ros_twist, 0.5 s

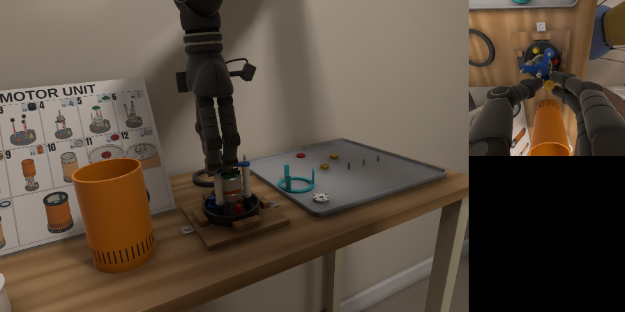R 549 -21 130, -1 -1 -100, -90 44 0, 13, tips 0 -19 175, 15 15 178, -15 20 178. Base. Camera 163 308 307, 68 -66 -32, -71 -70 -7

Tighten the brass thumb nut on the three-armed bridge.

twist: {linear: {x: -0.001, y: 0.001, z: 0.000}, angular: {x: 0.00, y: 0.00, z: 0.03}}
gripper: {position: 0.026}
thumb: {thumb_x: 0.000, thumb_y: -0.007, thumb_z: 0.002}
index: {index_x: 0.000, index_y: 0.014, index_z: 0.000}
middle: {middle_x: 0.000, middle_y: 0.003, middle_z: 0.000}
cmd_vel: {linear: {x: 0.000, y: 0.000}, angular: {z: 0.000}}
